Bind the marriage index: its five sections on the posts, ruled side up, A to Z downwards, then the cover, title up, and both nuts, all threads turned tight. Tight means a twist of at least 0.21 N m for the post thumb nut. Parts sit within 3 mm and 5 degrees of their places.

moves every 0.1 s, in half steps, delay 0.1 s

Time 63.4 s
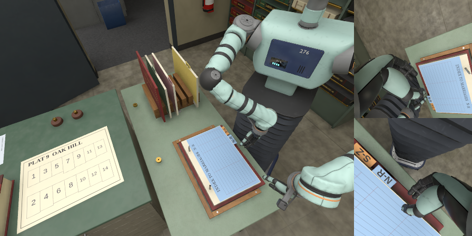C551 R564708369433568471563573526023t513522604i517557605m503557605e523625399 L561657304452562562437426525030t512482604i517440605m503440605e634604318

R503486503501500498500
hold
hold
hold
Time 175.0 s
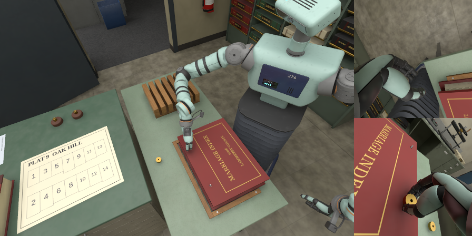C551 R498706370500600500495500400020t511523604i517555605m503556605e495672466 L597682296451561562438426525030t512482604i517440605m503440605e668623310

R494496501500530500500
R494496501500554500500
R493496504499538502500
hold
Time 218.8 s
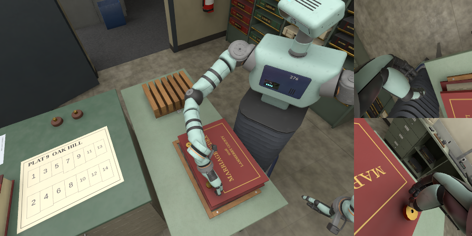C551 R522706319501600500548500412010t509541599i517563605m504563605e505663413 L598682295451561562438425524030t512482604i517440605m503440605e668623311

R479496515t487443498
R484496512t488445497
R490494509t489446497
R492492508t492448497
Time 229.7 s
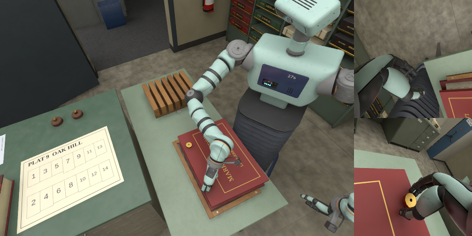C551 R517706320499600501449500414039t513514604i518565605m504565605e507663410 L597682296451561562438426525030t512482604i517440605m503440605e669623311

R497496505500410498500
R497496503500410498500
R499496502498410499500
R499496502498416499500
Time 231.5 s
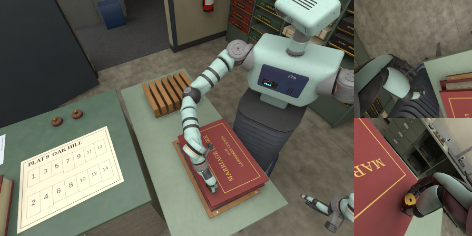C551 R517706321500600500547500412026t513520605i518558606m503558606e504661413 L597682296451561562438426525030t512482604i517440605m503440605e669623311

R499496504500508500500t503529488i499480493m500491496
R499496504500544500500t503528489
R501496504500576500500i500480493m501491497
R500496502498556500500
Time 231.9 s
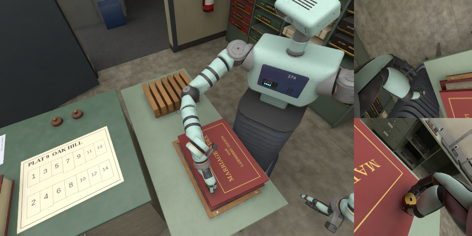C551 R517706321500600501526501403021t510524604i517557605m503557604e503661415 L597682296451561562438426525030t512482604i517440605m503440605e669623311

R499496502498520500500t508524491i499483494
Rt510526490i497483494m500491497
Rt511527489i497482493
R499496502500506500500
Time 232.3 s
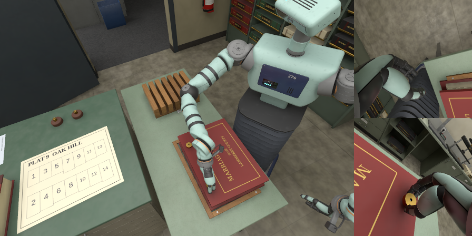C551 R517706321500600500509500400020t507523604i519556605m504557605e501660416 L597682296451561562438426525030t512482604i517440605m503440605e668623311

R499496502500530500500t512527489
R499496502500550500500
R499496502500538500500
Rt515527488
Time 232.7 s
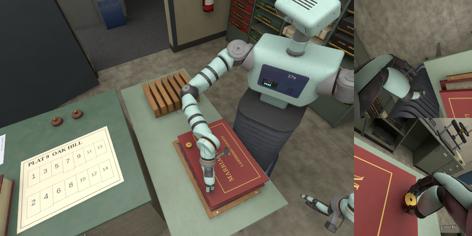C551 R517706320500600500486500401020t505524603i519555605m504557605e502660416 L597682296451561562438426525030t512482604i517440605m503440605e668623311

Rt517528488
hold
Rt514521493i498486496m500493498
Rt505507499i499495499m500497499
Rt500499500i500501500m500501500
Rt500499500i500501500m500501500
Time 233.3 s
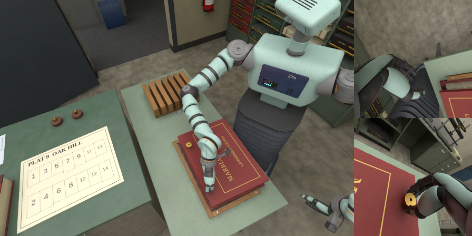C551 R517706320500600500484500401021t504523603i519556605m504557605e502660416 L597682296451561562438426525030t512482604i517440605m503440605e669623311

R499496504t501498500i500502500m500502500
Rt501498500i500502500m500502500
Rt502493500i499505500m500506500
Rt505494501i499506500m500505500
Rt506496501i498505500m500502500
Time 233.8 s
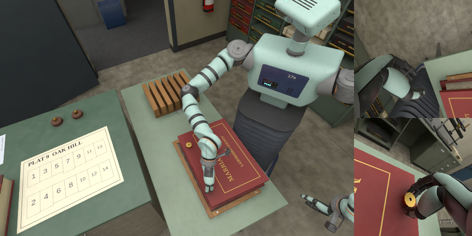C551 R517706321500600500483500401028t505520603i519560605m504561605e502660416 L597682296451561562438426525030t512482604i517440605m503440605e668623311

Rt506499501i499501500
hold
R502492501i500498500
R501488504t501497500i500502500m500502500
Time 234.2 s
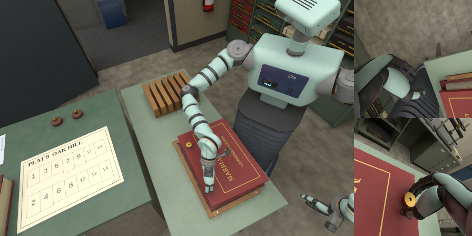C551 R517706321500600500483500401035t511516604i518564605m504563605e502660416 L597682296451561562438426525030t512482604i517440605m503440605e668623311

R501478504t501495500i500504500m500505500
R501466504
R502450510i500503500
R504436517
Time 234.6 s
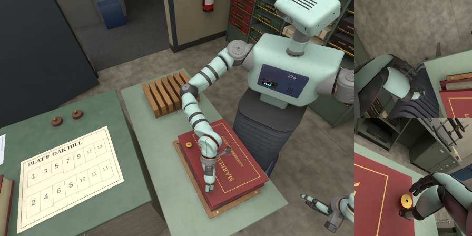C551 R517702321500600500483500401042t512512604i518566605m504567605e501658416 L597682296451561562438426525030t512482604i517440605m503440605e669623311

R508426525
R512420530
R512424530
R509434529
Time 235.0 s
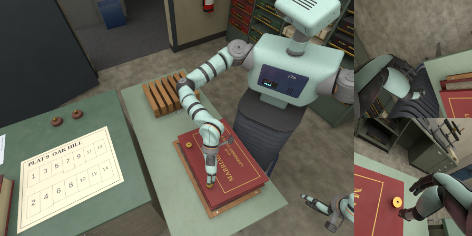C551 R519686325500600500483500401044t513511604i518568605m504568605e497650418 L597682296451561562438426525030t512482604i517440605m503440605e669623311

R508452523
R506468515
R502484508
hold
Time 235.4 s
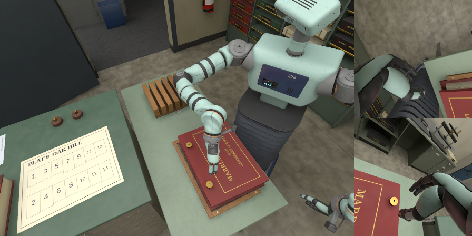C551 R520676330500600500483500401044t513511604i518568605m504568605e495644421 L597682296451561562438426525030t512482604i517440605m503440605e668623311

hold
hold
R501496504
hold
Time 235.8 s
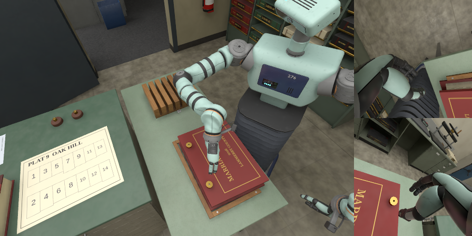C551 R520675330500600500483500401044t513511604i518568605m504568605e495643421 L597682296451561562438426525030t512482604i517440605m503440605e668623311

hold
hold
hold
hold
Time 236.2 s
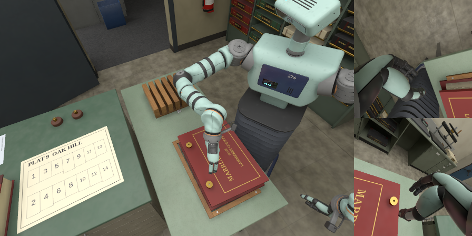C551 R520675330500600500483500401044t513511604i518568605m504568605e495643421 L597682296451561562438426525030t512482604i517440605m503440605e668623311

done
